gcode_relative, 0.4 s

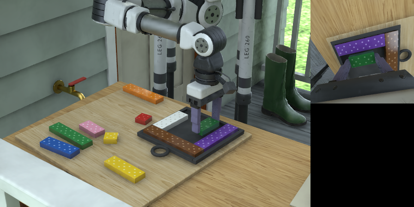R 700 43 59, 0 0 -100, 81 -58 0, 70. Camera 1885 86 720, -88 -13 -46, -14 99 -1

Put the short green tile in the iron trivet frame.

G91 G1 X1.1 Y-0.3 Z-3.9 A0.0 B0.0 C0.0 S59.5
